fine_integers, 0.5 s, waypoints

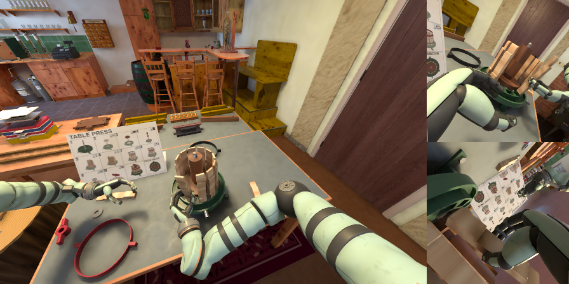R 428 91 157, 98 -21 2, 21 97 -9, 25, tips 13 20 104, 19 58 105, 6 58 105. L 428 319 141, -48 -85 -22, -87 49 1, 42, tips 13 -12 104, 20 -66 105, 5 -67 106. Base. Head 0 32. Camera 134 -9 629, 78 0 -62, 0 -100 -1
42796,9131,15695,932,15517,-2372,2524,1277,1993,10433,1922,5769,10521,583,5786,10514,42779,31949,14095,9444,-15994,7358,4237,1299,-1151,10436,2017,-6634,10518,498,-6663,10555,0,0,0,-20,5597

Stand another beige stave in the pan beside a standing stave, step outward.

43170,9032,15322,865,15584,-2439,997,1409,3489,10027,1828,4930,10318,541,5083,10288,42764,31952,14103,9438,-15995,7367,4268,1307,-1161,10438,2015,-6655,10520,493,-6656,10560,-10,11,1,-48,5599
